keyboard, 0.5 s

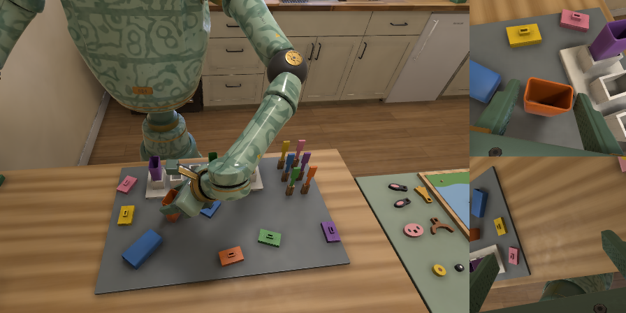R -535 381 415, 38 88 -29, -92 39 -1, 110. L -129 537 371, -64 72 25, 35 -1 94, 58. Base. Camera 626, 3 72 70, 100 -4 0

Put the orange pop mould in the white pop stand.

L> a3 f3 w1 k5 e1 l12 z7
